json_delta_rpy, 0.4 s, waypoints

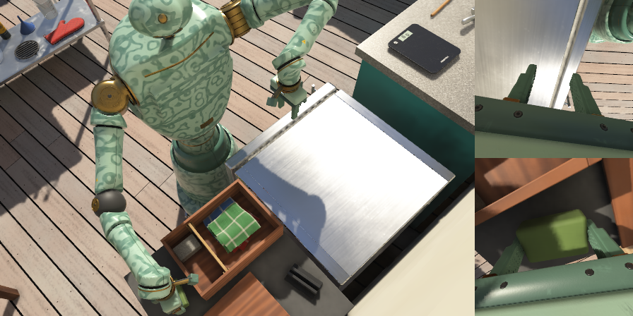R 583 -439 47, 0 0 -100, 98 -20 1, 85. L 397 179 212, 0 0 -100, -100 -1 0, 50. Base. Camera 901 -306 1177, -43 23 -87, 62 77 -10

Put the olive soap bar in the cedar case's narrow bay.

{"right": {"position": {"x": -0.9, "y": 8.3, "z": 71.1}, "rotation": {"roll": 0.5, "pitch": -0.1, "yaw": 2.0}, "grip": 0.74}, "left": {"position": {"x": -0.1, "y": 0.0, "z": 0.0}}}
